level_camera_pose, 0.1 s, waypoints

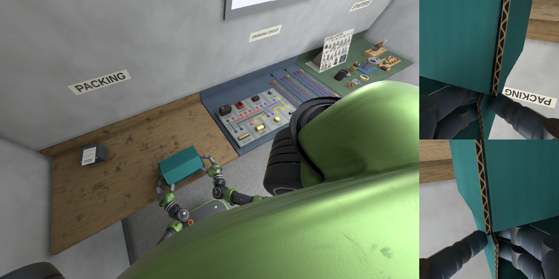R -60 813 329, -76 -2 65, -65 -1 -76, 2, tips 0 -10 143, 12 9 145, -12 9 145. L -258 813 210, -21 -3 98, -98 2 -21, 0, tips 0 6 142, 12 -8 144, -12 -7 145. Base. Camera 920, 0 87 50, 100 0 0
R485703332424498565435499424002t500500500i500500500m500500500 L436703302479497598402502479000t500500500i500500500m500500500 B500500500

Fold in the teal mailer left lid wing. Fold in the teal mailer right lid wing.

R485703332424498565435499424004i500502500m500501500 L436703303479497598402501479000t500482490i500523486m500519489
